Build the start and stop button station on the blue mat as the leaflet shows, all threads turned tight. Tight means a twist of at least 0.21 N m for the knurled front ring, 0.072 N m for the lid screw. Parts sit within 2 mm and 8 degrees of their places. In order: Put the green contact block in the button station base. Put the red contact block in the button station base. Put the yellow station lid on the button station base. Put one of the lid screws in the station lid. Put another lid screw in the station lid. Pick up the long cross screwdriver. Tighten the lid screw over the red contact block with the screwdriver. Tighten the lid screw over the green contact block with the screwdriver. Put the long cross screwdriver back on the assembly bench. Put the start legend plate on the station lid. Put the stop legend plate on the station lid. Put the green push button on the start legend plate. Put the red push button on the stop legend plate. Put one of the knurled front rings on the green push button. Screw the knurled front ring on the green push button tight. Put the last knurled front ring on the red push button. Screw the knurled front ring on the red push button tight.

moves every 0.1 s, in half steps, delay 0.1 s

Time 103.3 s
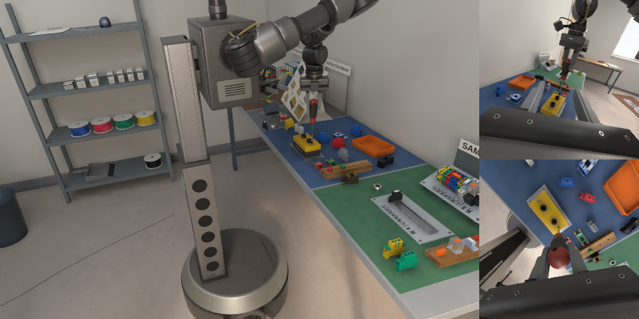C529 R567621563500600499596499474032e588517517 L542616616557506418418500443054e463575709

R500506497499630498500
R500506497499630498500e506514498
R502506499499630498500
R502506499499630498500
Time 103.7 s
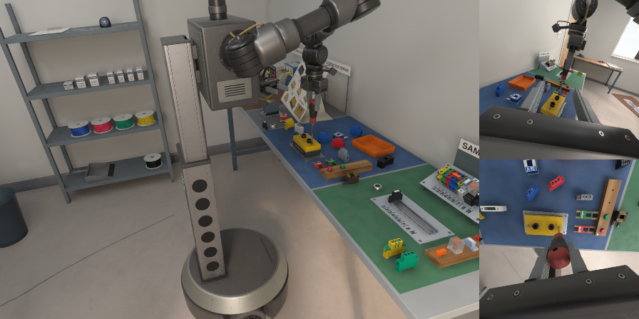C529 R567621563500600499543499410032e589520516 L542616616557506418418500443054e463575709

R502506499499630498500
R502506499500628500500e505514496
R502506499500628500500
R500506497500630500500
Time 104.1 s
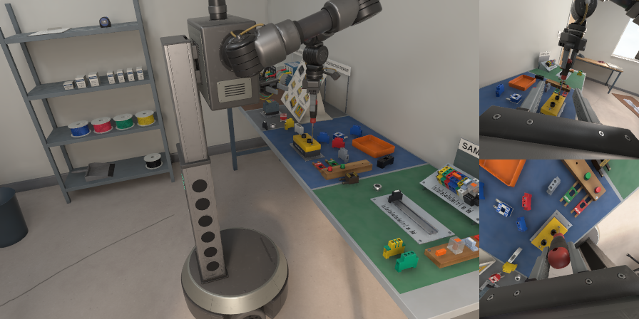C529 R567621563499600499459499409032e590522515 L542616616557506418418500443054e463575709

R499506498499630498500
R500506500500630500500e505516496
R502506499498630501500
R502504499500628500500
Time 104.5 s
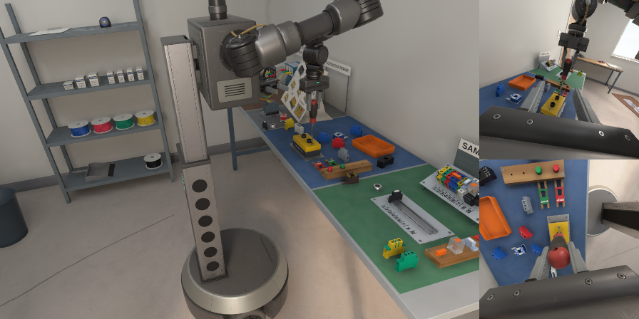C529 R567621563499600500404499472032e591525514 L542616616557506418418500443054e463575709

R502504499500628500500
R502506499500622500500e503510498
R502504499500582500500
hold
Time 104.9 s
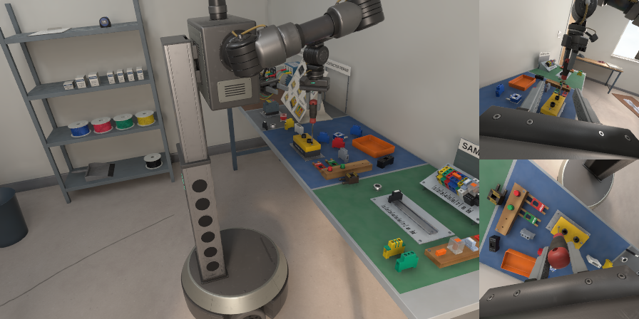C529 R567621563499600501416499554032e592527512 L542616616557506418418500443054e463575709

R500504500499508498500
hold
hold
hold
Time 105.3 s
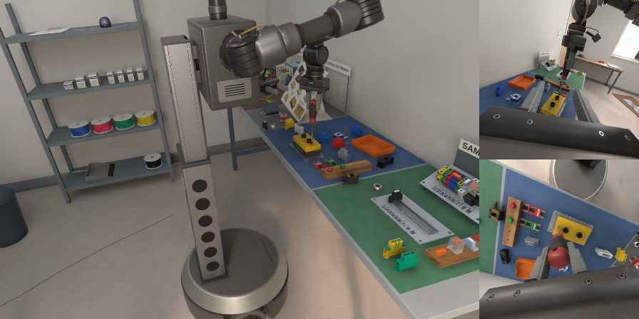C529 R567621563499600501425499566032e592527513 L542616616557506418418500443054e463575709

R500500497
R500496497500494500500
R500496500500458500500
R500496500500416500500
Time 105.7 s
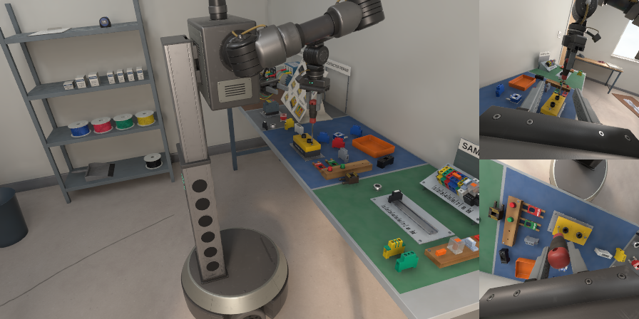C529 R567621563499600501422499563032e592527512 L542616616557506418418500443054e463575709

R500498500500390500500
R499498498500384500500
R499500498500382500500e493486510
R500500500500384500500
